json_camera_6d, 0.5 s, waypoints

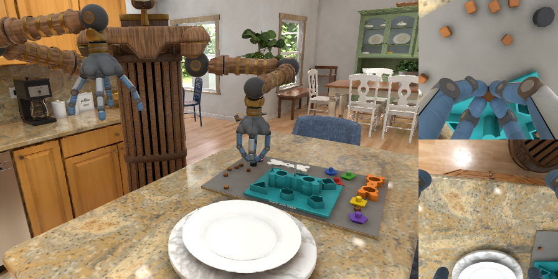R -348 -106 984, 2 95 31, 98 -8 18, 195, tips 0 -110 179, 109 0 179, 0 109 179, -109 0 179. L 176 74 1180, 2 95 31, 24 -31 92, 12, tips 0 16 179, 15 0 179, 0 -16 178, -16 0 178. Base. Camera 543, -3 -95 -31
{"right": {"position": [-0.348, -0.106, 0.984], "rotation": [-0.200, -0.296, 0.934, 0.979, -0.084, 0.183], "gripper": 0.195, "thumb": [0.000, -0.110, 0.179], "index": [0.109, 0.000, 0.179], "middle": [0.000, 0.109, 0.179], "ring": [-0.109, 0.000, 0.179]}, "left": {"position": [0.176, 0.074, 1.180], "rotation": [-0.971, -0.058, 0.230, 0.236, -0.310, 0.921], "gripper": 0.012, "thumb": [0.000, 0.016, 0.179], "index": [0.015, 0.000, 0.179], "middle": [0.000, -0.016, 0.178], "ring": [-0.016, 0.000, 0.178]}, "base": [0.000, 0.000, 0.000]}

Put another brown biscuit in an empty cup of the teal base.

{"right": {"position": [-0.348, -0.106, 0.984], "rotation": [-0.200, -0.298, 0.933, 0.979, -0.084, 0.183], "gripper": 0.195, "thumb": [0.000, -0.110, 0.179], "index": [0.109, 0.000, 0.179], "middle": [0.000, 0.109, 0.179], "ring": [-0.109, 0.000, 0.179]}, "left": {"position": [0.186, 0.114, 1.074], "rotation": [-0.845, -0.144, 0.514, 0.534, -0.269, 0.802], "gripper": 0.000, "thumb": [0.000, 0.008, 0.175], "index": [0.004, 0.000, 0.172], "middle": [0.000, -0.005, 0.172], "ring": [-0.005, 0.000, 0.172]}, "base": [0.000, 0.000, 0.000]}
